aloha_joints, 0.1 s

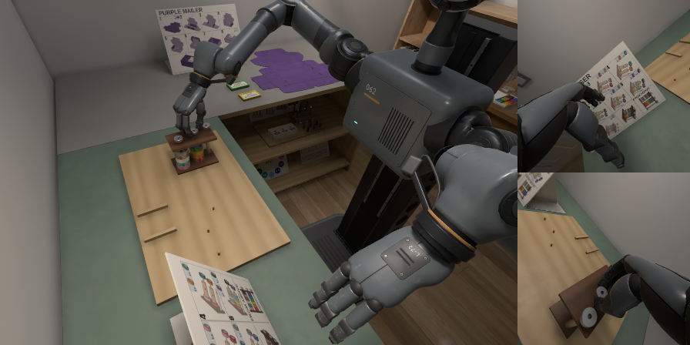R joints 87 102 -94 121 93 -37 13, 561 -316 142, 0 2 -100, 90 43 1, 17, tips 17 31 123, 25 66 125, 6 62 124, -14 42 56. L joints 19 73 10 131 70 -96 41, 498 322 269, 0 0 -100, -100 0 0, 96, tips 17 13 122, 29 -106 123, 6 -107 125, -18 -107 121. Torso joints 574. Base. Camera 707 388 660, -34 -62 -71, -90 44 5
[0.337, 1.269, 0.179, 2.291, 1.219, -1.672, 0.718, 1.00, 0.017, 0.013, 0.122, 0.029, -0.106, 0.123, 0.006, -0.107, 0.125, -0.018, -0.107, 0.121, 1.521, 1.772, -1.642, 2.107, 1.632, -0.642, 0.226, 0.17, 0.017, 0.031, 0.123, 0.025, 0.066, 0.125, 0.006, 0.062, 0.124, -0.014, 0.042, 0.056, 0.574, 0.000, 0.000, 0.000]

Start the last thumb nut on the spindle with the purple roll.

[0.336, 1.269, 0.180, 2.291, 1.218, -1.672, 0.718, 1.00, 0.017, 0.013, 0.122, 0.029, -0.106, 0.123, 0.006, -0.107, 0.125, -0.018, -0.107, 0.121, 1.486, 1.782, -1.654, 2.204, 1.220, -0.707, 0.818, 0.02, 0.019, 0.042, 0.120, 0.024, 0.060, 0.123, 0.006, 0.058, 0.123, -0.013, 0.042, 0.056, 0.573, 0.000, 0.000, 0.000]
